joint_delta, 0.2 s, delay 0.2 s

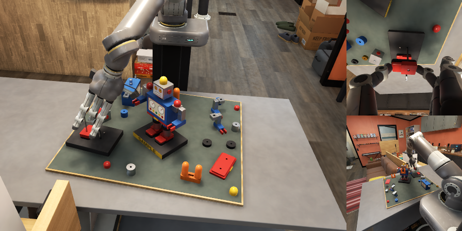R joints -5 54 -28 68 -18 73 -21, 716 -219 153, -8 -34 -94, 97 -23 0, 58, tips 0 -43 176, 30 103 173, 0 39 178, -30 102 174. Torso joints 788. Base. Camera 1499 43 752, -80 -1 -60, -4 100 5

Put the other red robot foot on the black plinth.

R501505502503504490506485t500514497i500505496m500478495r500506496 B500500500
